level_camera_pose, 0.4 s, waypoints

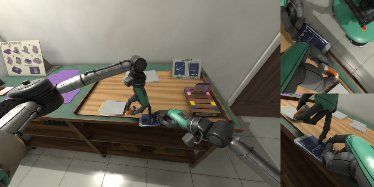R 75 432 252, -45 88 14, -34 -31 89, 0, tips 33 78 94, 28 106 123, 6 40 64, -10 37 59, -22 38 54. L -72 377 298, -64 77 -3, -73 -59 33, 12, tips 16 -32 124, 21 -59 127, 4 -58 126, -21 -138 103, -20 -37 55. Base. Head 18 29. Camera 1204, -5 67 74, 100 7 0
R519608313455588514466469589000t500500500i500500500m500500500r500500500l500500500 L482594325436577497427441533012t500500500i500500500m500500500r500500500l500500500 B500500500 E500500

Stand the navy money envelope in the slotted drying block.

R515606309468590530481463591000i501503499 L482595324434575496428439533000t501489497i499508497m500505498r498498498l500501501
